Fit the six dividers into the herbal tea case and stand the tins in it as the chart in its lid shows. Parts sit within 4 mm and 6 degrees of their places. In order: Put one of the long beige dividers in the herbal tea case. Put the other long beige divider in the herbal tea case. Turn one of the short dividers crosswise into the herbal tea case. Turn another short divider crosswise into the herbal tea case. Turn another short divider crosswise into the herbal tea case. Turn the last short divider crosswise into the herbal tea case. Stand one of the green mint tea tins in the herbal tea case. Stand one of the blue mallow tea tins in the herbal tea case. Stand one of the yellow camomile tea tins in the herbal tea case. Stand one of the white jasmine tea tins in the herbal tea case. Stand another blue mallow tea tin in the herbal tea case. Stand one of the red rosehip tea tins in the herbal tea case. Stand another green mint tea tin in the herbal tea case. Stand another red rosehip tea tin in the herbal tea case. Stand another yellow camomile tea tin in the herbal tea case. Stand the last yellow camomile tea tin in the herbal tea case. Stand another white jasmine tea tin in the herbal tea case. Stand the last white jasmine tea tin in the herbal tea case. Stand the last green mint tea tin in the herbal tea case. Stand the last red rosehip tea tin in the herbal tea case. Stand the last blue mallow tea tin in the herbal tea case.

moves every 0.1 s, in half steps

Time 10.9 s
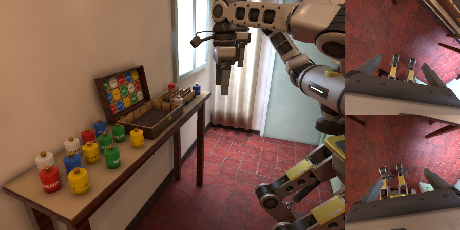C523 R568544482500600500506500600110e619507530 L537550409500600500506500600110e583508355

hold
R500494500 L500496500
R500482500e500482500 L500482500e500482500
R500466500e500464500 L500466500e500464500
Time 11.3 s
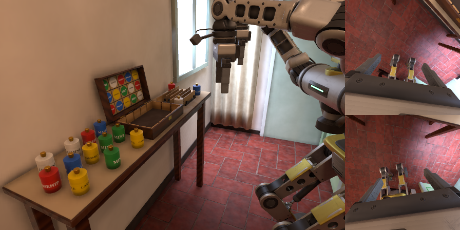C523 R568541482500600500506500600110e619506530 L537547409500600500506500600110e583507356

R500454500e500454500 L500452500e500454500
R500446500e499454498 L500446500e501454504
R500450500e499456498 L500450500e501456502
R500458500e500458500 L500458500e500458500
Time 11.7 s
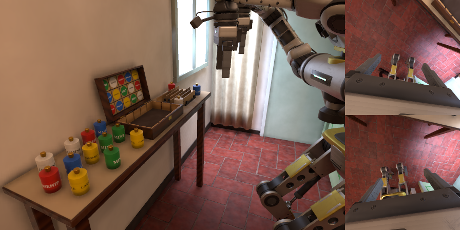C523 R568531482500600500506500600110e619496529 L537537409500600500506500600110e583497356

R500460500e500458500 L500460500e500458500
R500462500e500460500 L500460500e500458500
R500472500e501462504 L500470500e499462496
R500486500e499478504 Le498478494
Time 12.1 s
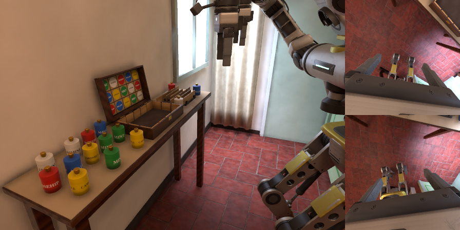C523 R568523482500600500506500600110e619487530 L537529409500600500506500600110e583488356

R500498500e501494502
hold
hold
hold
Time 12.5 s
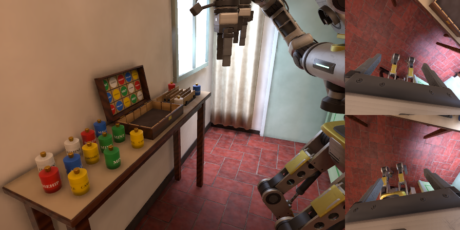C523 R568524482500600500506500600110e619486530 L537530409500600500506500600110e583488355

L500498500 B501500500
B509500503
B524500509
B540501514
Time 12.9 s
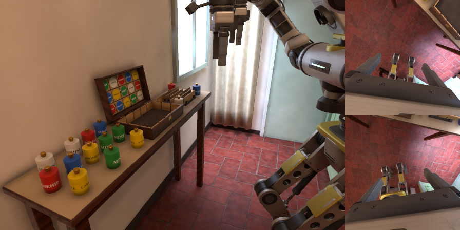C523 R562523481499600500504500600110e614486530 L531529408500600500505500600110e580487355

L494504500 B549501517
B549501517
B541500514
B526500509
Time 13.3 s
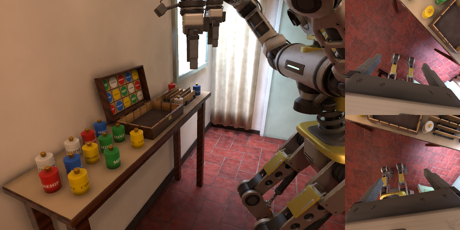C523 R539524477500600500500500600110e589486529 L512530403500600500500500600110e563487352

B511500502
B508500493
B517500482
B530499471
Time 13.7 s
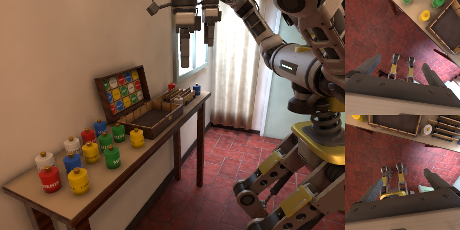C523 R535523480499600500503500600110e584486529 L506529406500600500503500600110e556487353

L492504502 B543498461
R499500502 B553498453
B559498447
L498502501 B563497443
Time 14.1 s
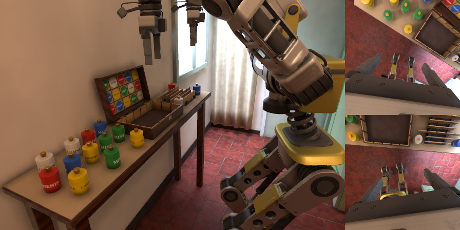C523 R521523494500600500518500598110e578486535 L481529426500600500518500598110e526487365

B565496441
B565496442
B561497444
B556498449
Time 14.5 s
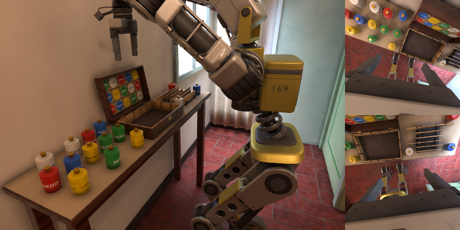C523 R506523513500600500534500594110e570486544 L455530453500600500534500594110e489487386

B548498456
B538498465
B527499475
B515500486
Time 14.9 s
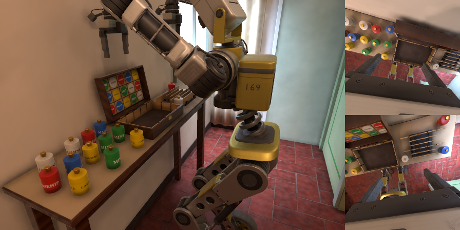C523 R500523525500600500543500590110e566486551 L444530470500600500543500590110e468488402

L502498496
hold
R502500499
hold
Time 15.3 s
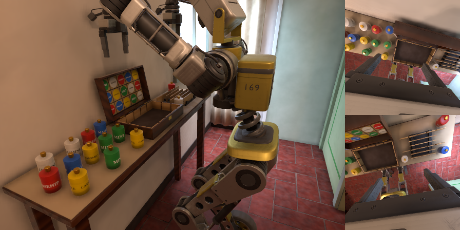C523 R501523525500600500543500590110e566486551 L444529470500600500543500590110e467487403

hold
hold
hold
E506506
E523524
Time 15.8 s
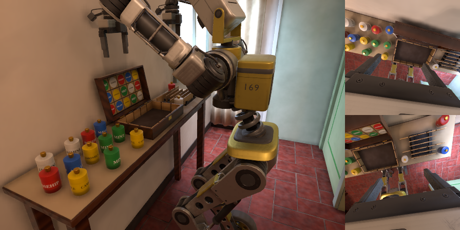C523 R500523525500600500543500590110e566486551 L444529470500600500543500590110e467487403

E541544
E548552
E536539
hold
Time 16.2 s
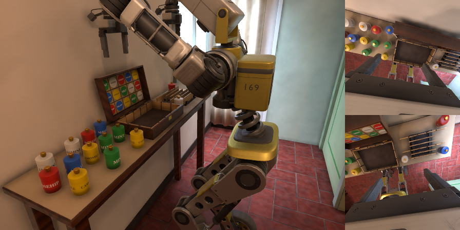C523 R500523525500600500543500590110e565486551 L444529470500600500543500590110e467487403

hold
hold
hold
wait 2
R501514506500508500500
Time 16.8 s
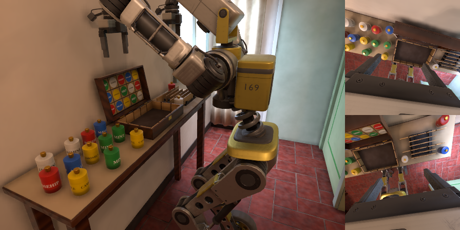C523 R500524525500600500544500590110e565486551 L444529470500600500543500590110e467487403

R502534513500516500500e503520519
R502562521500524500500e503536532
R501584529500532500500e508540534
R503598532500536500500e509548536
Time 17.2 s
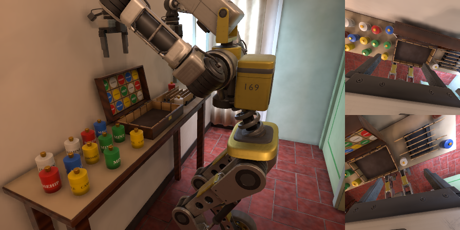C523 R501538530500600500561500579110e567493556 L444529470500600500543500590110e467487403

R503600532500536500500e509554536
R504602534500538500500e507552532
R503600532500538500500e506556530
R504594530500534500500e504554527
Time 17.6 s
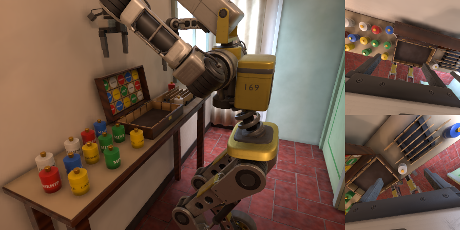C523 R501560537500600500580500559110e568504564 L444529470500600500543500590110e467487403

R504586525500528500500e504556525
R503562519500520500500e502542517
R501540511500512500500
R500518504501506502500
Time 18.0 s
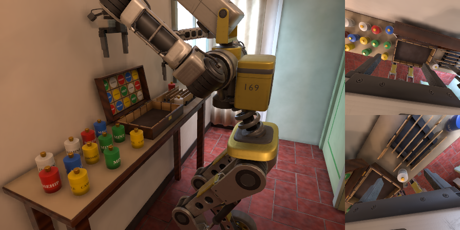C523 R502572541500600500588500548110e569513567 L444529470500600500543500590110e467488403

hold
R500500500
hold
R500500500502500499460 L499500498500500500460
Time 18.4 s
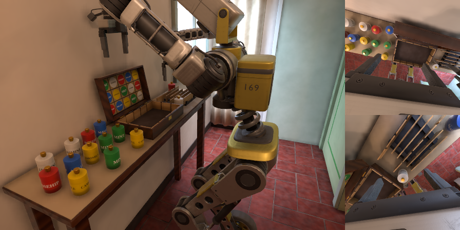C523 R502573541500600500588500548109e569513568 L444529470500600500543500590106e467488403

R502496504500506500460 L498504487500500500460
R503496510500512500460 L496512473500500500460
R505506515500522500460 L491532455500500500464
R508518521500530500462 L487552437
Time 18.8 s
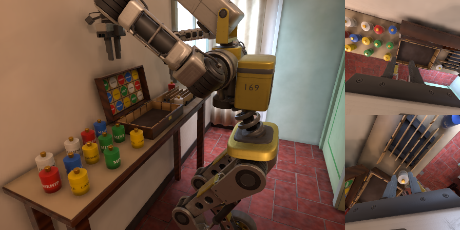C523 R503573543500600500593500537019e570514568 L442534463500600500543500590034e465489397

R510526524500534500500e513526507 L487566428
R510528524500536500500e515528508 L487568426
R511528526500536500500 L486568427500502500500
R511528526500536500500 L486568427e498530429
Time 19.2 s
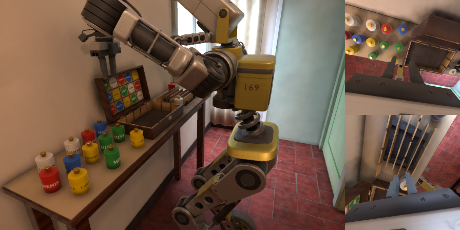C523 R505579549500600500599500511018e574519569 L439549447500600500544500590034e462495380

R510528524500536500500 L487570428
R510528524500536500500e513528504 L487570430
R510528524500534500500 L487576433
R511528526500534500500 L489578438e496558444
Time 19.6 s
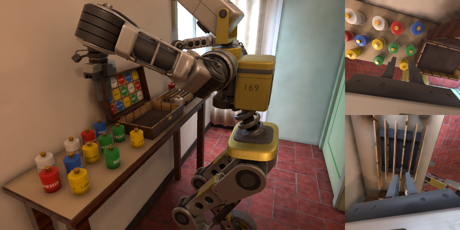C523 R507585554500600500599500485018e577524570 L437565432500600500544500590034e463504366

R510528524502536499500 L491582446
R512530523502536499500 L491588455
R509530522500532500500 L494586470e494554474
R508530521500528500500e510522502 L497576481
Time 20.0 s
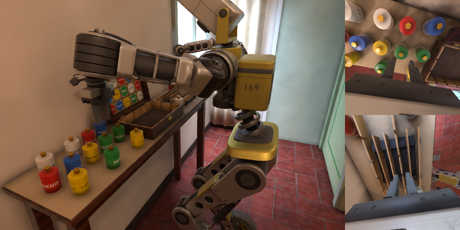C523 R509592559500600500592500460018e579527570 L435583424500600500544500590034e462516358

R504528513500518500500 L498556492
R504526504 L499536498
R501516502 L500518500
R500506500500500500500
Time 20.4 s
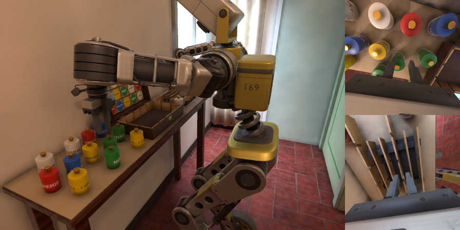C523 R510596560500600500589500455018e580530571 L435590423500600500544500590034e461520357

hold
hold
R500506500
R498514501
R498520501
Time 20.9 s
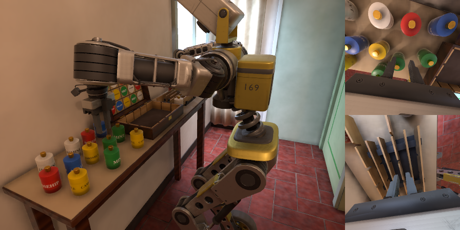C523 R509598560500600500589500455018e580530571 L435590423500600500544500590034e461520357

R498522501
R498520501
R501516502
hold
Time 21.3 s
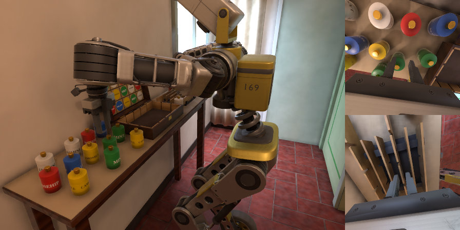C523 R509602561500600500589500455018e579531571 L435590423500600500544500590034e461520357

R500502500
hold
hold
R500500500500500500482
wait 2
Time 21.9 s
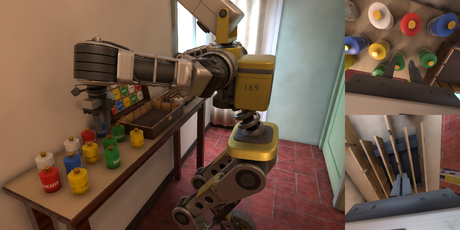C523 R509602561500600500589500455003e579531571 L435590423500600500544500590034e461520357

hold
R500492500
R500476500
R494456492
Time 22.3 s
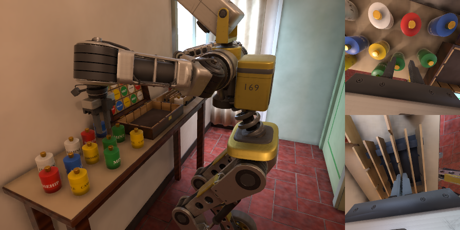C523 R509598561500600500589500455003e579531571 L435590423500600500544500590034e461520357

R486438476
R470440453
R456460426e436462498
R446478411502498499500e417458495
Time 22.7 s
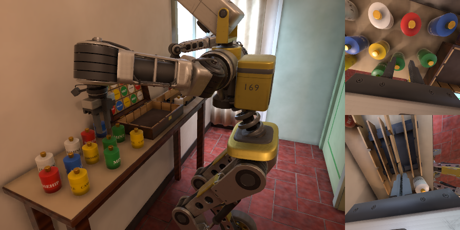C523 R502588548500600500589500455003e572525571 L435590423500600500544500590034e461520357

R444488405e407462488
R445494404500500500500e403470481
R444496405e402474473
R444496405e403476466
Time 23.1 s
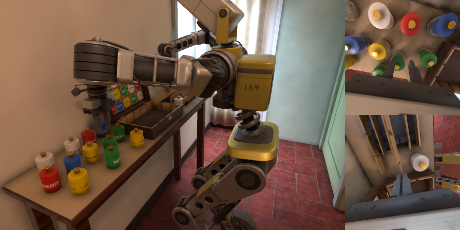C523 R490586528501600501590500456003e551518567 L435590423500600500544500590034e461520357

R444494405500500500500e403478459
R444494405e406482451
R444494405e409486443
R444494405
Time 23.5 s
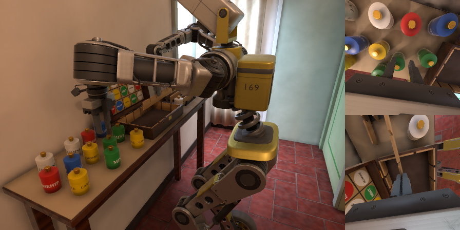C523 R478585507501600502590499456003e531514556 L435590423500600500544500590034e461520357

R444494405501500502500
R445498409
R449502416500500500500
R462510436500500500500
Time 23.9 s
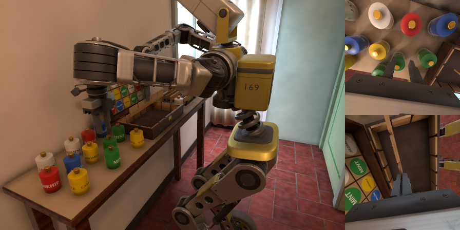C523 R466585488502600502589500455003e514514541 L435590423500600500544500590034e461520357

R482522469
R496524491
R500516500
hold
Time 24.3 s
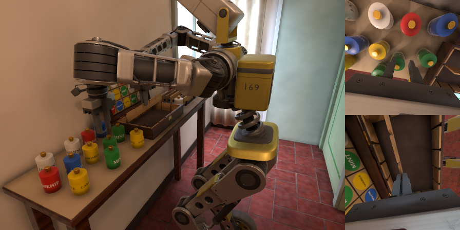C523 R465589486501600502589500455003e510516537 L435590423500600500544500590034e461520357

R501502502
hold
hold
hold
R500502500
